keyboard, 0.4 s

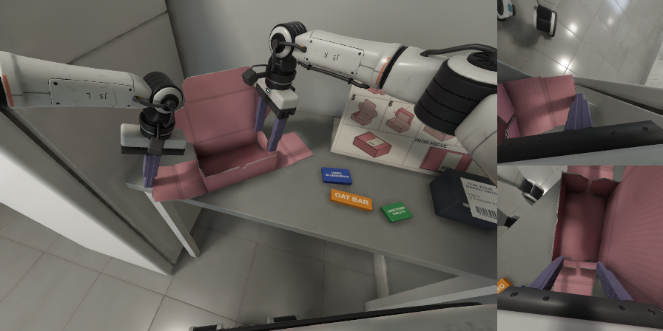R 50 414 454, -12 99 -3, -39 -2 92, 81. L -267 447 314, -39 91 -16, -83 -42 -35, 0. Base. Head -6 50. Camera 492, 0 77 64, 100 0 0

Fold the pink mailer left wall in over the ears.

L> d27 r48 w12 i5 l12
